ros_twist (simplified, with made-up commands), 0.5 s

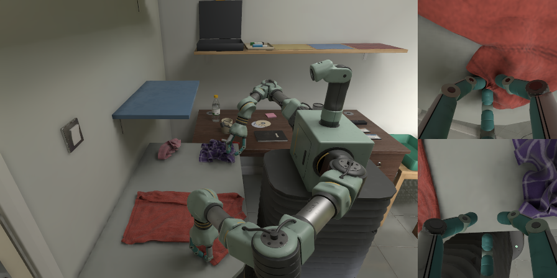R 358 -259 889, 30 30 -91, -64 -64 -42, 35, tips 0 -26 146, 22 13 146, -22 13 147. L 463 270 795, 0 0 -100, -53 -85 0, 15, tips 0 22 146, 10 -6 147, -11 -6 147. Base. Camera 407 808 1543, 6 -88 -48, -100 -5 -2

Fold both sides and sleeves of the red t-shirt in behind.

right_twist: {linear: {x: 0.000, y: 0.000, z: 0.000}, angular: {x: 0.00, y: 0.00, z: 0.00}}
right_gripper: {position: 0.036}
right_thumb: {thumb_x: 0.000, thumb_y: 0.000, thumb_z: 0.000}
right_index: {index_x: 0.000, index_y: 0.000, index_z: 0.000}
right_middle: {middle_x: 0.000, middle_y: 0.000, middle_z: 0.000}
left_twist: {linear: {x: -0.003, y: -0.004, z: -0.001}, angular: {x: 0.00, y: 0.00, z: 0.00}}
left_gripper: {position: 0.000}
left_thumb: {thumb_x: 0.000, thumb_y: 0.000, thumb_z: 0.000}
left_index: {index_x: -0.014, index_y: 0.008, index_z: -0.001}
left_middle: {middle_x: 0.015, middle_y: 0.009, middle_z: -0.001}
cmd_vel: {linear: {x: 0.000, y: 0.000}, angular: {z: 0.000}}
